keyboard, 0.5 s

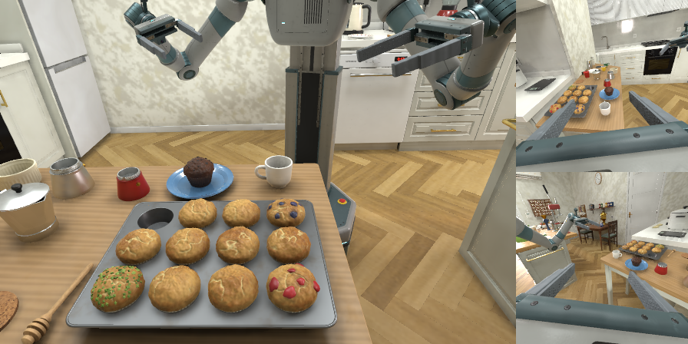R -244 133 1016, 69 29 -66, -72 24 -65, 128. L 237 124 629, -94 29 -17, -18 -1 98, 128. Base. Camera 383, -2 51 86, 100 3 0

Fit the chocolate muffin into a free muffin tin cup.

R> a2 f2 s4 L> a2 f3 s4 B 60 0 0.0
